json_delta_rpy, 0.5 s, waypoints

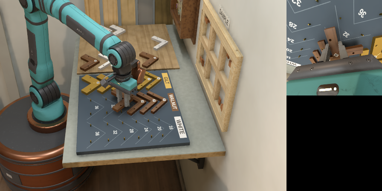R 421 -535 55, 0 0 -100, -63 78 0, 27. Camera 254 -1600 946, 18 76 -62, 97 -23 0

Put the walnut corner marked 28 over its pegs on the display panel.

{"arm": {"position": {"x": 0.8, "y": -2.9, "z": -5.3}, "rotation": {"roll": 0.0, "pitch": 0.0, "yaw": 0.1}, "grip": 0.00}}
